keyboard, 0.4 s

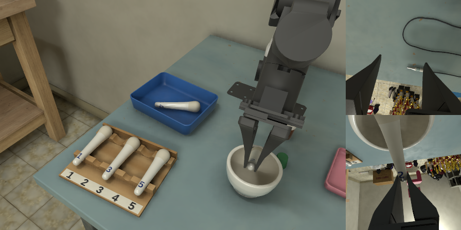R 132 358 284, -29 77 -57, 89 0 -45, 13. L 561 368 -21, 1 100 2, 84 0 -54, 75. Camera 1278, 1 67 74, 100 -2 0

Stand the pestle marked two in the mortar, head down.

R> f18 w1 k8 e1 j4 x5
